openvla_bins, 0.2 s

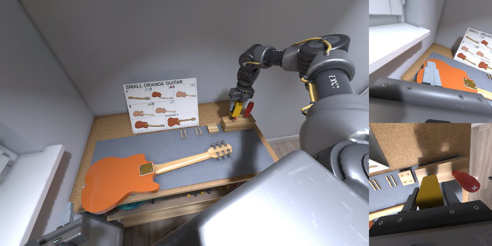R 288 -86 823, 0 66 75, 98 -14 12, 54. L -365 265 467, -45 -47 76, 88 -35 31, 0. Base. Camera 747, 0 -66 -75

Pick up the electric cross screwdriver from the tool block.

128 132 132 128 128 128 126 128 128 128 128 128 128 0 128 128 128
